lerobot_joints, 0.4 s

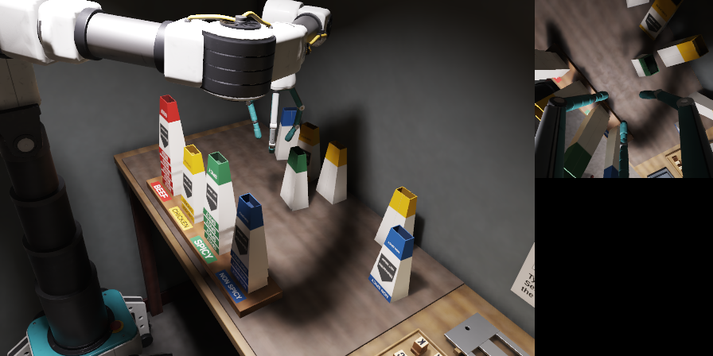R joints 87 55 -95 94 -91 84 -74, 517 -249 1049, -2 1 -100, 40 -92 -2, 68, tips 0 -41 199, 35 20 199, -35 20 199. Torso joints 510. Base. Camera -37 -1039 1616, 46 67 -58, 84 -55 3
{"j1.pos": 87.1, "j2.pos": 54.7, "j3.pos": -94.6, "j4.pos": 93.9, "j5.pos": -91.2, "j6.pos": 83.8, "j7.pos": -74.0, "grip.pos": 39, "thumb_x.pos": 0.0, "thumb_y.pos": -40.5, "thumb_z.pos": 199.1, "index_x.pos": 35.5, "index_y.pos": 20.0, "index_z.pos": 199.4, "middle_x.pos": -34.7, "middle_y.pos": 20.1, "middle_z.pos": 199.2, "t1.pos": 509.8, "forward.pos": 0.0, "left.pos": 0.0, "turn_left.pos": 0.0}

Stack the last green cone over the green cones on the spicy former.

{"j1.pos": 82.9, "j2.pos": 42.8, "j3.pos": -94.5, "j4.pos": 74.9, "j5.pos": -93.0, "j6.pos": 79.5, "j7.pos": -77.9, "grip.pos": 39, "thumb_x.pos": 0.0, "thumb_y.pos": -40.7, "thumb_z.pos": 199.2, "index_x.pos": 36.1, "index_y.pos": 20.3, "index_z.pos": 199.2, "middle_x.pos": -34.7, "middle_y.pos": 20.5, "middle_z.pos": 199.2, "t1.pos": 509.9, "forward.pos": 0.0, "left.pos": 0.1, "turn_left.pos": 0.0}
